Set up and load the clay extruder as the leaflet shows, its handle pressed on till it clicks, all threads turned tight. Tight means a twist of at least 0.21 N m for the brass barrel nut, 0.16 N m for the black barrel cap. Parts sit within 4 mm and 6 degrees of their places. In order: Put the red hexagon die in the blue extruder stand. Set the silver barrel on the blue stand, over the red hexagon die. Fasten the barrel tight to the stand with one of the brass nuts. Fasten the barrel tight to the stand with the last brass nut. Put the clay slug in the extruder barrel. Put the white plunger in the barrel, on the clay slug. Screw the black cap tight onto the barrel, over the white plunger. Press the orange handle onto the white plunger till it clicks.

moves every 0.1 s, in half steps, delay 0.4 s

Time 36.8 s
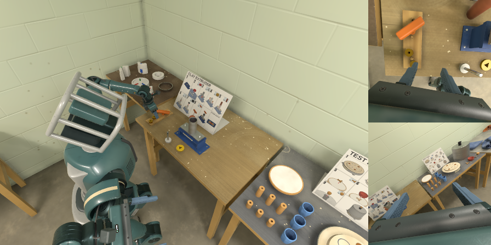C544 R488644302590530531526520406110e427694251 L454730503520597512557498418058e368667501

L496506502500498500500
L500500500
hold
L503502500500500500482
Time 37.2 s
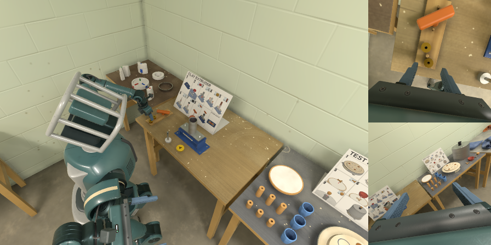C544 R488644302590530531526520406110e427694251 L444741509517597516568500427058e364662498

L503514500
L504526501
L506536502
L505538504
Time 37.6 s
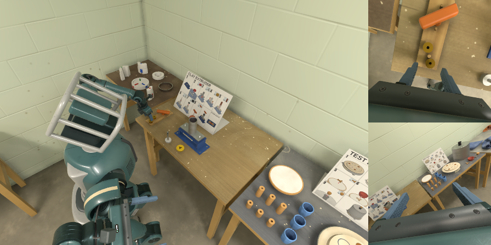C544 R488644302590530531526520406110e427694251 L444741509517597516569500427058e364662498

L505534504
L505526504
L503514502
hold
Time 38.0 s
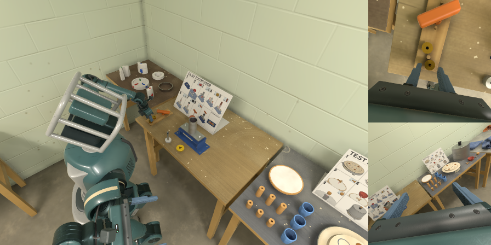C544 R488644302590530531526520406110e427694251 L445746509517597516569500427040e366664500

hold
L500500500500500500484
hold
hold
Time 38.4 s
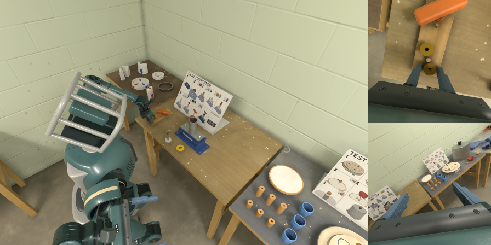C544 R488644302590530531526520406110e427694251 L446752510517597516569500427040e368666501

hold
hold
L500500500500500500492
hold
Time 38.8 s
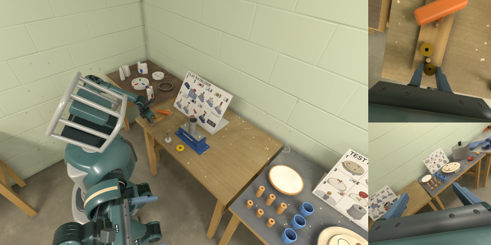C544 R488644302590530531526520406110e427694251 L446752510517597516569500427030e368666501

hold
L500480500
L501460498500502500500
L512444494500506500500
L527438487500510500500
L555440473499518502500
L581448461499526502500
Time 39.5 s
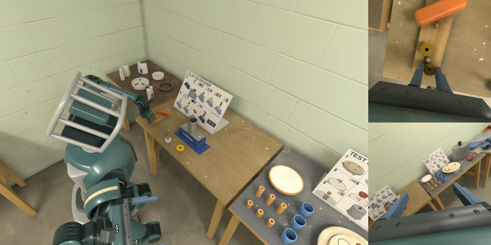C544 R488644302590530531526520406110e427694251 L446751510517597516569500427029e368665501

L600460452499534502500
L608466448499540502500
L612472446500542500500
L615478446501542498500e621554515
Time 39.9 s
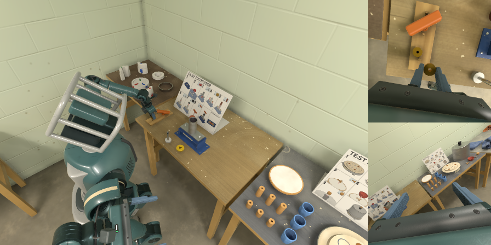C544 R488644302590530531526520406110e427694251 L454737506518597514561500421029e368666501

L614482447501542498500
L608484448500538497500
L595488453498530499500
L580490462501522498500
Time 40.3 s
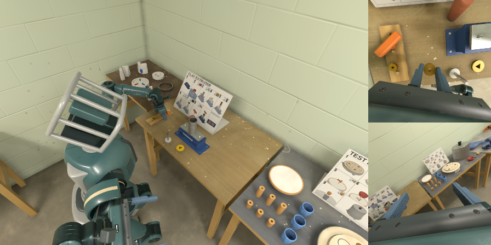C544 R488644302590530531526520406110e427694251 L476730496520598508536500407029e389679508

L560492473501514498500
L539496481
L520498490500502497500
hold
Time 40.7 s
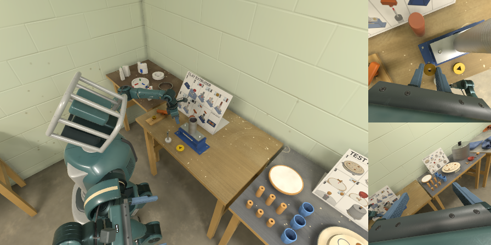C544 R488644302590530531526520406110e427693251 L497727486522598502512500401029e412687508

hold
hold
L509506504
L518512509
